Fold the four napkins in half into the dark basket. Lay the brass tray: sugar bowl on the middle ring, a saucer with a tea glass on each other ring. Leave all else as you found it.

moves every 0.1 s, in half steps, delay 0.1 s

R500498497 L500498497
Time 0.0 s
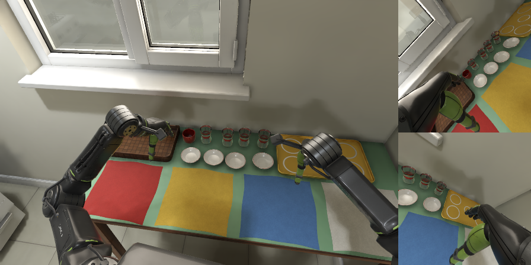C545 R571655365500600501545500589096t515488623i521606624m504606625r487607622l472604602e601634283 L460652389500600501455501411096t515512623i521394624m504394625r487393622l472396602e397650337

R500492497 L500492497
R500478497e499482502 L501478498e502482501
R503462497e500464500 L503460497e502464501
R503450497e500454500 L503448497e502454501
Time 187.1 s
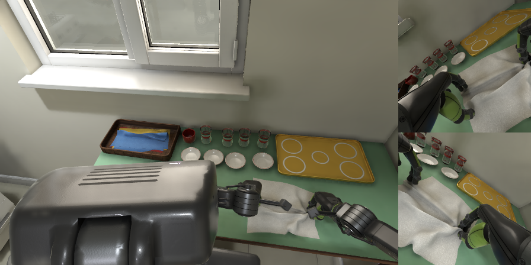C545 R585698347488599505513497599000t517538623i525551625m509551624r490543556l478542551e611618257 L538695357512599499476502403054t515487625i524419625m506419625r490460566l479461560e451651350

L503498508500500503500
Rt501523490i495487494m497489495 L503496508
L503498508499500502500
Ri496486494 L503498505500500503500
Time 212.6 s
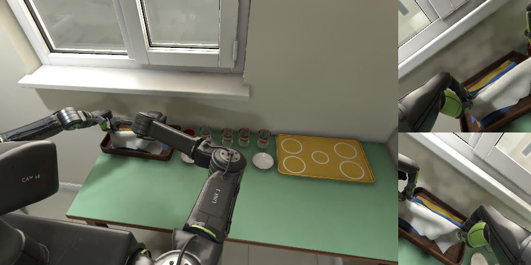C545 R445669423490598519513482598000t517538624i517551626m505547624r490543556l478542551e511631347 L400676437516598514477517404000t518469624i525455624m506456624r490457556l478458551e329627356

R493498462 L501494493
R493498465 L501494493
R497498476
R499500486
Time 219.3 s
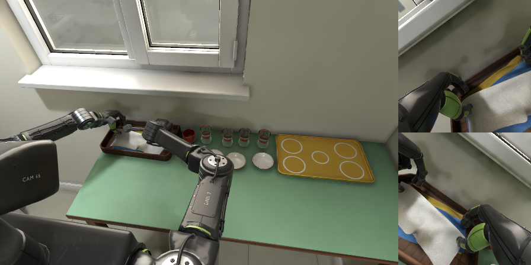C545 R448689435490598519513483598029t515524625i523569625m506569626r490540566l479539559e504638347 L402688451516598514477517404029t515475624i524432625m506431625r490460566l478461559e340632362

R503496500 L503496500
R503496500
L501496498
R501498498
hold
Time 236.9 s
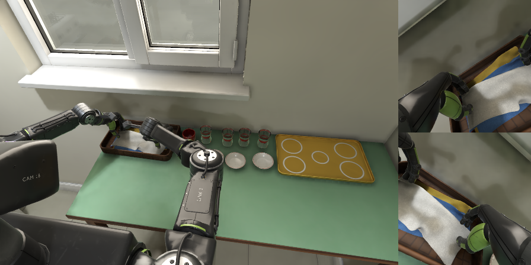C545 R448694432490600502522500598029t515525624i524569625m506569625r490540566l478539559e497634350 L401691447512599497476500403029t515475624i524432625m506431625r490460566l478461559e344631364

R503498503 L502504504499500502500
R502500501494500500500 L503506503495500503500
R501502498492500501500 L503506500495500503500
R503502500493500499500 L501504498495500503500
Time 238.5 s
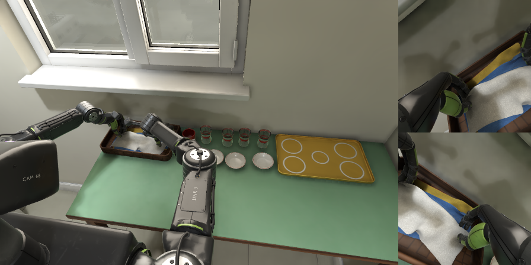C545 R448696434491600496522506597013t515532624i524560625m506561625r490540566l478539559e493634350 L402693449509599492476495403013t515468625i524437626m506441626r490460566l478461559e348631366

R503498503501500498500t500504500i500495500m500495500 L501498498t500495500i500506500m500506500
R502498501503500497500t500504500i500494500m500495500 L503498500t500495500i500506500m500506500
R503498503t500504500i499494500m500495500 Lt499495500i500506500m500506500
R503498503503500500500t500504500i499494500m500495500 L501496498t499495500i500506500m500506500
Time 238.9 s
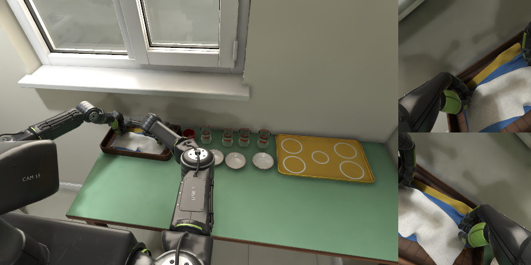C545 R448696435493600497522504598002t515537624i524554626m506555625r490540566l478539559e491634351 L402693449509599492476495403000t516462625i524444626m506449626r490460566l478461559e349631366

Rt500505500i500494499m500495500 Lt500494500i500507499
Rt500505500m500494500 Lt500493499i500507498m500503499
Rt500506500i500497499 Lt500493499
Rt500507499 Lt500492497i498504499m499505497
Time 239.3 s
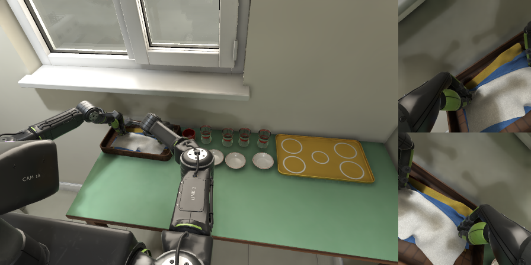C545 R448696436493600498522503598000t515540625i525549625m507549626r490540566l478539559e491634351 L402693449509599492476495403000t515459626i525451625m507451627r490460566l478461559e349631366

Rt500506499i499497499m500497498 L501498498t501483493i497507497m499509495r500500497l501500498
Rt501513495i497493497m499492496r500500498l501500499 Lt502474488i495512495m498513492
Rt502522490i496489495m498488493r500500497l501500497 Lt503472487i496512495m498514492r500500497l501499497
Rt503528487i495486494m497486492 Li496511495r500500497l501500497
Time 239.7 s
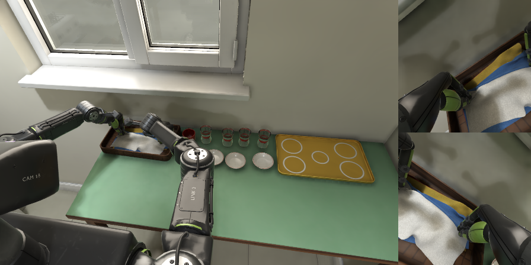C545 R448696436492600498522503598000t515542625i524548625m507548626r490540565l479539559e491634351 L402693450509599492476495403000t515458625i524453624m507452626r490460563l479461557e349631366

Rt503527487r500500497l501500497 Lr500500497l500500498
Rr500500497l501501498 Li495509496r500500497l500500498
Ri498484493m497487492r500500497l500501498 Lr500500497l500500498
Rr500500497l500500498 Ll500499498
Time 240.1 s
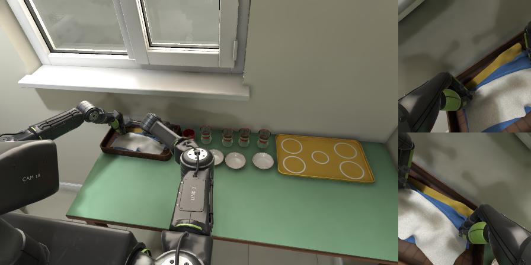C545 R448696436492600498522503598000t515542625i520549625m507547626r490540562l480540555e491634351 L402693449509599492476495403000t515456624i526454624m506453626r490460560l479460554e349631366

Rr500500497l500500498 Lr500499498l500499498
Ri496487494l500501498 Lr500499498l500499498
Rr500501498
Rl500501499 Lr499499499l500499499
Rr499501498l500501499 Ll500499499
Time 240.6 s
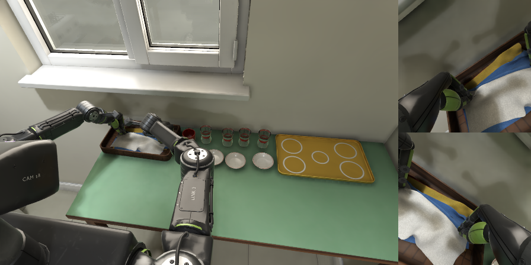C545 R448696436492600498522503598000t515543624i523547625m506547625r491541558l479541552e491634351 L402693449509599492476495403000t515456624i526454624m506453626r490459557l478459551e349631366

Lr499499499
Rr499501499l500501499 Lr500498499
hold
Rr500502499
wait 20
R501490496502500501500 L501490496
R501484496503500503500 L501484496503500500500
R503480497503500503500 L500478497505500497500
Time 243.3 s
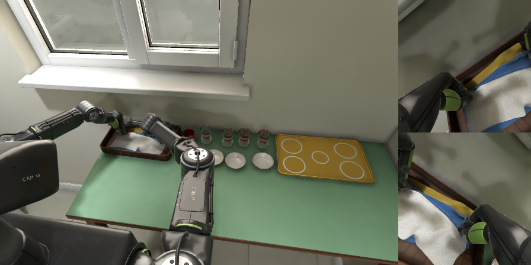C545 R448695436492600498522503598000t514543624i523547625m506547625r490543556l478542551e492634351 L402693449509599492476495403000t515456624i526454624m506453626r490457556l478458551e349631366

R503480497504500501500 L501476496505500497500
R503480497504500501500 L500476497505498497500
R501484496503500503500 L501480498504500498500
R503488497t501500500i501503501m501504500r500499503l501499503 L503488497
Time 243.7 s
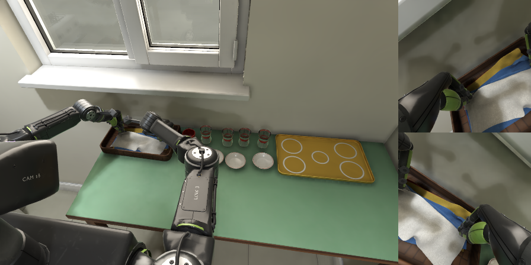C545 R448691436491600501522501598000t514543624i523547625m506547625r490543556l478542551e495632351 L401688449512599496477499403000t515456624i526454624m506453626r490457556l478458551e346630365

Rr500498506l501498505 Lt500501500i498496501m500497499r500500501l500500501
Rr500498507l501498506 Lt500502500i499495501m500496500r500502504l501502504
Rt500507498i499497499m500498499r500499503l500499503 Lr500502506l501502506
Rt500504499i499498499m499498499l501500500 Lt501498499r500502507l501502506
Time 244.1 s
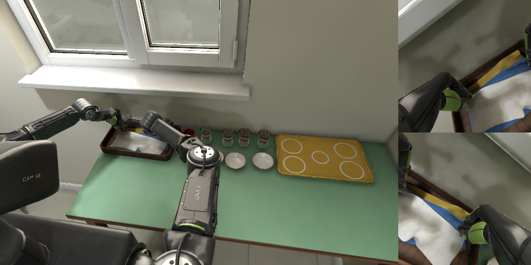C545 R448690436490599502522500598000t515542625i524551626m507551626r490541561l479540555e496632351 L402687449512599497476500403000t515459625i524452625m506450625r490458557l478459552e345629365

Rt500502499i500498499m499499499l500500499 Lt501497499i500498501m500501500
Rr500500501l500500501
Rt500503498 Lt501496499i500499500m500502499
Rt500504498i499498499l500500501
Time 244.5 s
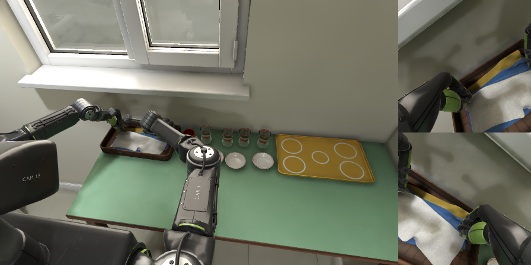C545 R448690436490599502522500598000t515543624i524551626m506550625r490541562l479540556e496632351 L402687449512599497476500403000t515459624i524450626m506449626r490460564l479461558e345629365

Rr500500499l501500499 Lr500500499l500500499
Rt500504499r500500498 Lt501496498i500501499
Rl500500498 Lr500500498
Lt501495499m500502499l500499499
Rt500502500i500499500m500500499 L503496497500498500500t501497499m500501499
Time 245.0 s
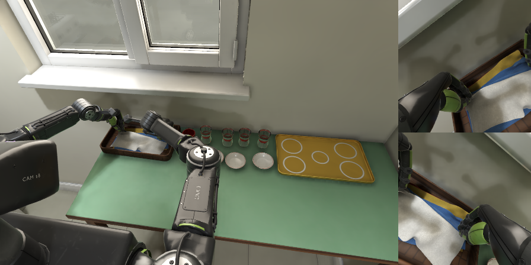C545 R448690436490599502522500598000t515543624i524551625m506551625r490541562l479540556e496632351 L402687449512599497476500403000t515458624i524450625m506449626r490460563l478461557e345630365

R501496496502498501500t500494501i501506501m500507501r500500502l501500502e500512497 Lt501505500i501494501m500494500r500500501l501500501
R501494493t500485501i501514501m500512501l501499503e505508497 L504496495500496500500t500515500i501487501m500486500r500500502l500500502
R502494491502496501500t500483500i501515500m500516501 L505496494502494501500t500518500i499483500m500488500r500501503
R502490491503494500500t500487500i499513500m501512500r500500502l500500502 L505494491502494501500i499487500m500488500r500500502l500500502
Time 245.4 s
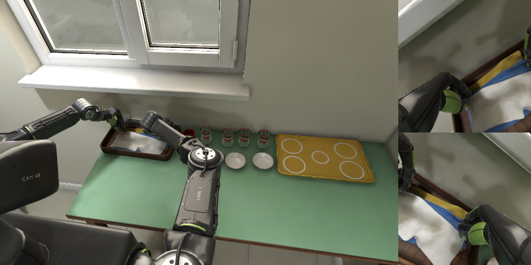C545 R448690436490599502521500598003t515538625i525557626m506557626r490541563l479539557e496633350 L402687449512599497478500402003t516462624i525444626m506443625r490460563l479460558e345629365

R501490490502494501500i499506499r500500502l500500502 L505494491500494500500m500493500r500500502
R499492492502494501500t500497500r500500502 L504496493500492500500
R499492492502494501500 L504496493500492500500t500500501
R501492493502496501500 L504494493500494500500l500501500
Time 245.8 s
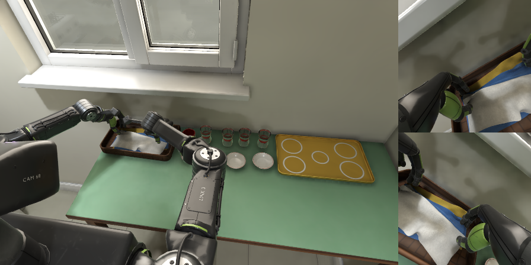C545 R448688434489599503516498599028t515525625i524568625m507569626r490541565l479539559e499633350 L403687448512599498483500401029t515475624i524431626m506432625r490460566l478460559e345629365

R501492493502496501500 L504496495500496500500
L504496495
L504496495500498500500
hold
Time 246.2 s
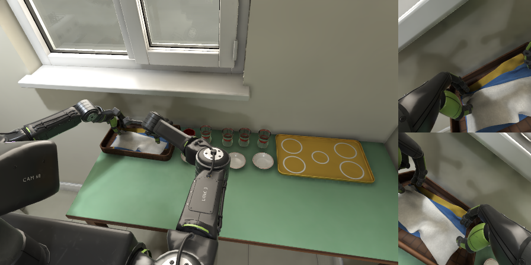C545 R448687433488599504514498599028t515525625i524569625m507569626r490541566l479539560e501632349 L403686447512599498486500401029t515475625i524431626m506431625r490460566l478461559e345629365

hold
L501504496
L501512496e506500502
L503518497
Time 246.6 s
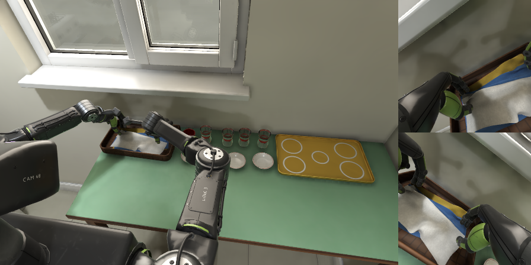C545 R448687433488599504514498599028t515525625i524569625m507569626r490541566l479539560e501632349 L403687447512599498487500401029t515475625i524431626m506431625r490460566l478461559e345629365

L503518497
L502522494
L501520496
L503518497
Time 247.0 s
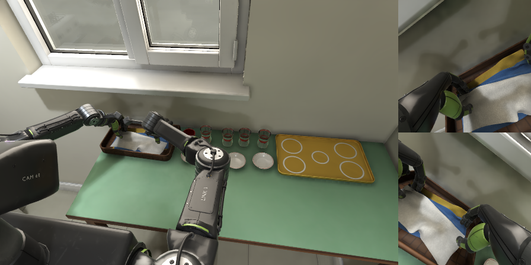C545 R448688433488599504514498599028t515525625i524569625m507569626r490541566l479539560e501632349 L404692447512599498487500401029t515475625i524431626m506431625r490460566l478461559e345631365

L503514497
hold
hold
L503498497i499500500
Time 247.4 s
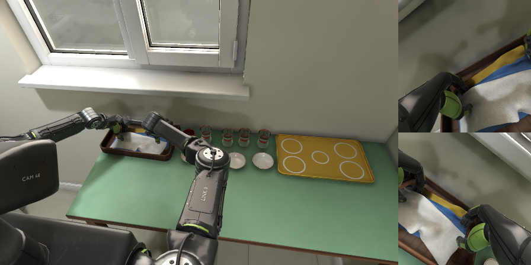C545 R448687433488599504514498599028t515525625i524569625m507569626r490541566l479539560e501632349 L404695447512599498487500401029t515475625i524432626m506431625r490460566l478461559e346632365

hold
Lt500494500i500506500m500505500
L500498500
L500498503t500494500i500506500m500505500
L502498504t500494500i500506500m500505500
L502498504t500495500i500506500m500505500
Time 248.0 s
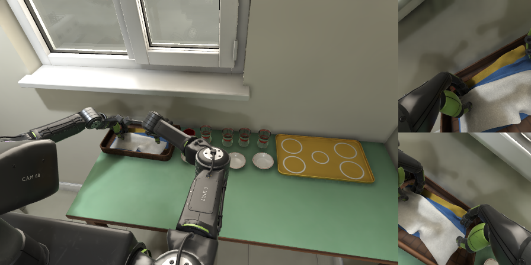C545 R448687433488599504514498599028t515525625i524569625m507569626r490541566l479539560e501632349 L404695447512599498487500401018t515469625i524437626m506436625r490460566l478461559e347632365

L502498504t500495500i500506500m500505500
L502498504t500494499i500506499m500505500
L502498504t499494499i500506499m500505500
L505496504t499495500i500506500m500505500
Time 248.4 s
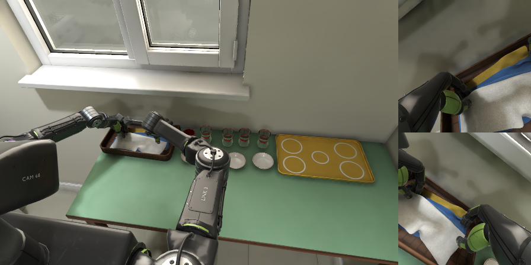C545 R448687433488599504514498599028t515525625i524569625m507569626r490541566l479539560e501632349 L404695449512599498487500401005t516463625i524444626m506442625r490460566l478461559e348633366

L505496504t500496500m500505500
L502498504t500495500i499506499m500505500
Lt500493499m500505500
Lt500494500m500506500
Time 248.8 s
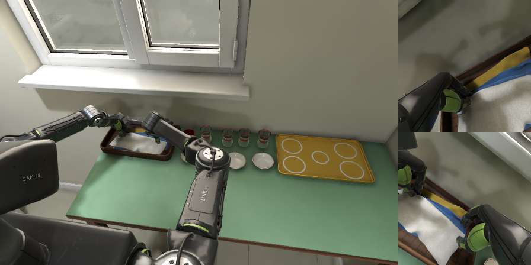C545 R448687433488599504514498599028t515525625i524569625m507569626r490541566l479539560e501632349 L404695450512599498487500401000t515461625i524449626m506447626r490460566l478461559e350633366

Lt501491497i499505498m499504498
Lt502480492i497510496m499509494r500500498l501499498
Lt503468487i495514494m498515491r500500497
Lt504467487i494515494m498516492l501499497
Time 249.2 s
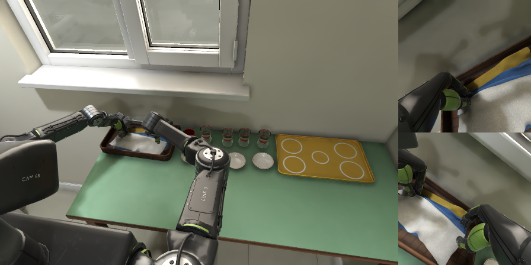C545 R448687433488599504514498599028t515525625i524569625m507569626r490541566l479539560e501632349 L404695450512599498487500401000t514461626i525451625m506448626r490460566l478461559e350633366

Lr500500497
Lr500500497l500500498
Lt504467486i494511495r500500497l500500498
Lm497517491r500500497l500500498
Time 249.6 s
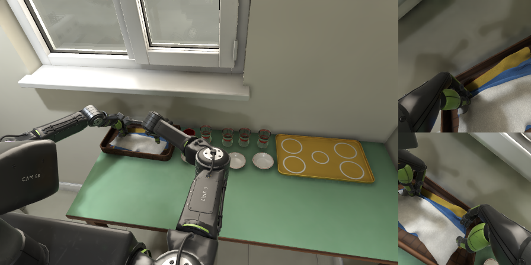C545 R448687433488599504514498599028t515525625i524569625m507569626r490541566l479539560e501632349 L404695450512599498487500401000t515460626i526454624m508448627r490460562l479460556e350633366

Lr500500497l500499498
L503496497l500499498
L501492496r500499498l500499498
L501486496l500499498
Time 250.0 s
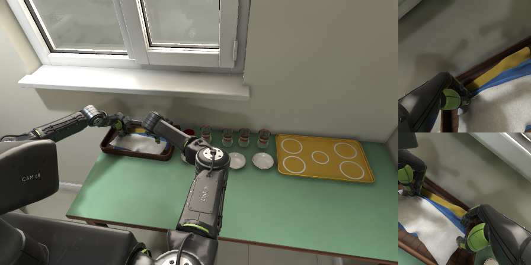C545 R448687433488599504514498599028t515525625i524569625m507569626r490541566l479539560e501632349 L404695450512599498487500401000t514460626i526454624m506449627r490460559l479459553e350633366

L501480493
R501496496 L502476491r499499499
L502474491
L502472491r499499499
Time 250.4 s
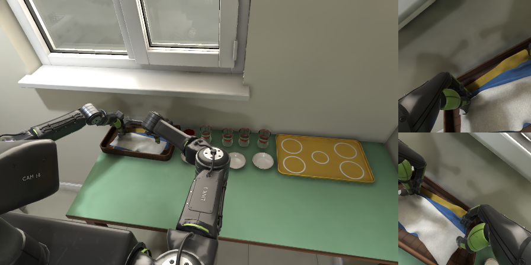C545 R448687433488599504514498599028t515525625i524569625m507569626r490541566l479539560e501632349 L404692449512599498487500401000t514460626i526454624m506449627r490459557l478458551e348631366

L502474491r500499499
L501476493
L501482493r500499499
L502486494
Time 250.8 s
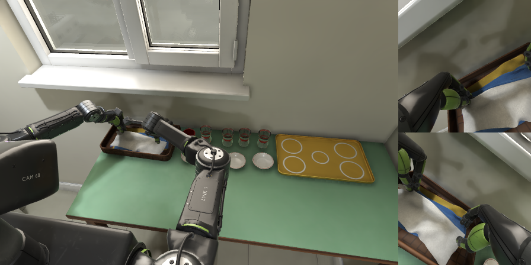C545 R448687433488599504514498599028t515525625i524569625m507569626r490541566l479539560e501632349 L404687448512599498487500401000t514460626i526454624m506449627r490458556l478458551e346629366

hold
hold
hold
L502488494500502500500
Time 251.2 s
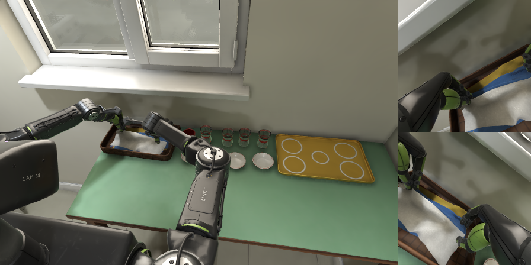C545 R448687433488599504514498599028t515525625i524569625m507569626r490541566l479539560e501632349 L404685448512599498487500401000t514460626i526454624m506449627r490457556l478458551e346629365

L504478490502504501500
L503468487503506500500e489484498
L505464486501506498500e489480498
L506462484500506500500
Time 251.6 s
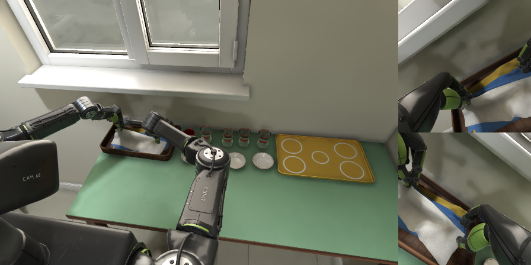C545 R448687433488599504514498599028t515525625i524569625m507569626r490541566l479539560e501632349 L405681446512599499484501401000t514460626i526454624m506449627r490457556l478458551e344627365

L506460484502506501500
L506462484503506500500
L506462484501506498500
L505468486500506500500
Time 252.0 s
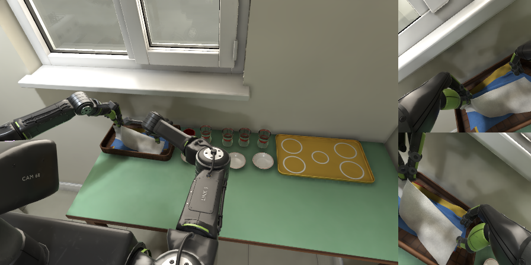C545 R448687433488599504514498599028t515525625i524569625m507569626r490541566l479539560e501632349 L406673443512599500479502402000t514460626i526454624m506449627r490457556l478458551e341623364

L504476490500506500500
L502486494
hold
hold
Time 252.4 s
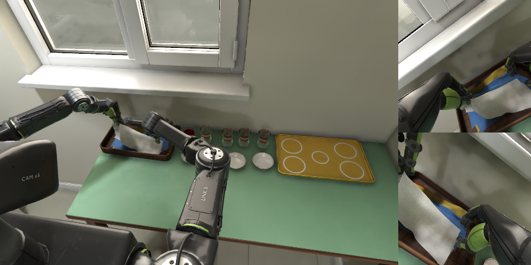C545 R448687433488599504514498599028t515525625i524569625m507569626r490541566l479539560e501632349 L406669442513599499476502403000t514460626i526454624m506449627r490457556l478458551e340621364

hold
R496494499502500504500 L504492495501500498500
R489492501501502508500 L504486495500500497500
R485490502498504511500 L505482494500500494500
R482490503497504513500 L507482495498500493500
R479488503497504516500 L507482495498500493500
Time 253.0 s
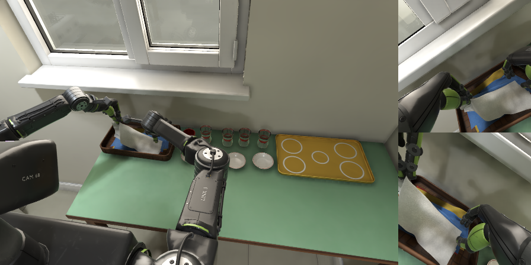C545 R445686434483599504515499599028t515525625i524569625m507569626r490541566l479539560e500632350 L407667441515599499476503403000t514460626i526454624m506449627r490457556l478458551e339621363

R480488501497504516500 L507480495498500493500
R485490502498504511500 L507482495500500494500
R486492501499504510500 L505486494
R493494499 L504490495500500497500
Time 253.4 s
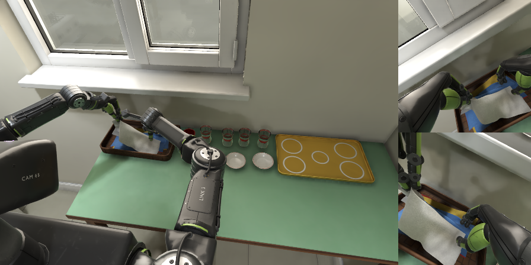C545 R441684435473596502518503598028t515525625i524569625m507569626r490541566l479539560e498632350 L408664441520598498476503403000t514460626i526454624m506449627r490457556l478458551e338620363

hold
hold
hold
hold
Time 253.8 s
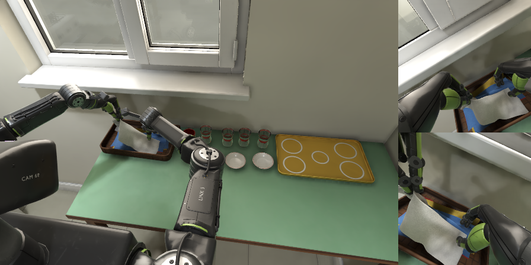C545 R439684435471596502519504598028t515525625i524569625m507569626r490541566l479539560e498633350 L409663440521598498476503403000t514460626i526454624m506449627r490457556l478458551e338620363

hold
hold
R494500498t500498500i500502500m500502500
R489504498
R484508500t500498500
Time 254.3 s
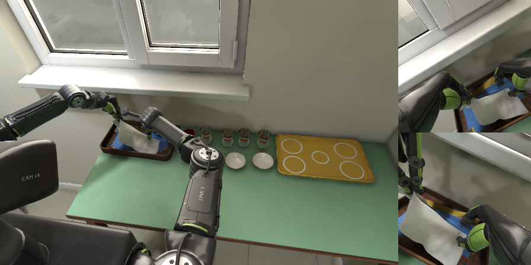C545 R439684435471596502519503598029t515525625i524569625m507569626r490541566l479539560e497633350 L409663440521598498476503403000t514460626i526454624m506449627r490457556l478458551e338620363

R484510500
R486512498
R490514499
R494518498
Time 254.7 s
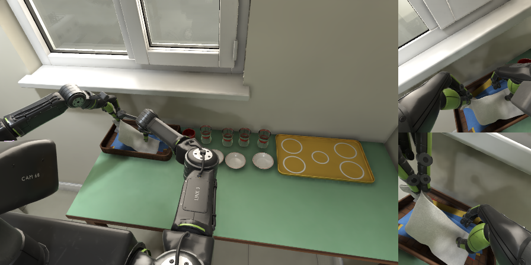C545 R435687436471596502519504598032t515523625i524570625m507571626r490541566l479539560e493634350 L409663440521598498476503403000t514460626i526454624m506449627r490457556l478458551e338620363

R495520496
R500520497
R501520498
R501518498
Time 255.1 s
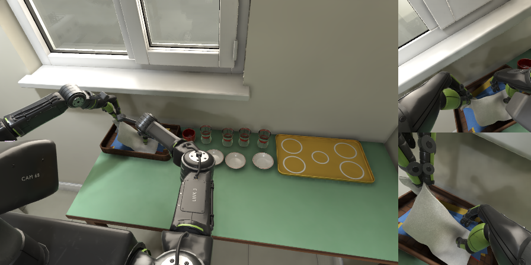C545 R434692436471596502519504598032t515523625i524570625m507571626r490541566l479539560e491636350 L409663440521598498476503403000t514460626i526454624m506449627r490457556l478458551e338620363

R500512497e492500501
R500506497e493496502
Re494498500
hold
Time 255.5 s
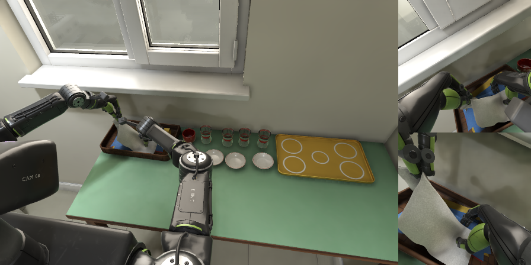C545 R434695436471596502519504598032t515523625i524570625m507571626r490541566l479539560e490636350 L409663440521598498476503403000t514460626i526454624m506449627r490457556l478458551e338621363

R503496497
hold
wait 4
R501498498t500504500i500497500m500496500
R502498501501500498500t500506500i500495500m500494500
